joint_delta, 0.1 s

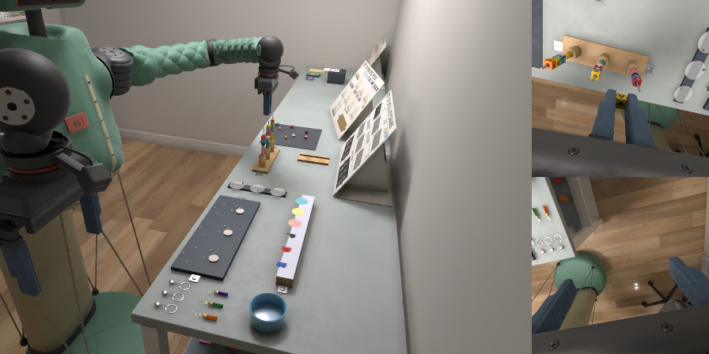R joints 18 109 -5 123 112 -91 30, 508 -539 1191, 0 0 -100, 0 -100 0, 110. L joints 75 77 -62 129 -85 102 51, 563 406 1076, 0 1 -100, 0 -100 -1, 12. Torso joints 654. Base. Camera 834 -859 1526, -18 86 -48, 97 23 4

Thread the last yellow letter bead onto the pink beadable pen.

R503500498501500500500500 L492477497514493496533496 B500500500
